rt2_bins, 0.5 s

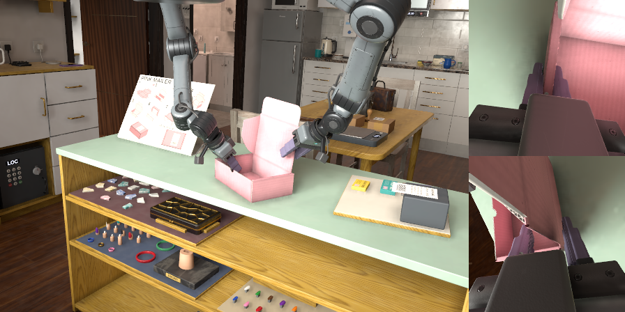R 340 -86 131, -16 73 -67, 97 0 -23, 42. L 264 119 28, 62 4 -78, 1 -100 -4, 14. Base. Camera -425 -1088 509, 47 83 -30, 88 -48 4

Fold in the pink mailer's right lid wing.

0 129 128 128 127 130 129 228 128 128 128 128 128 128 245 128 128 128
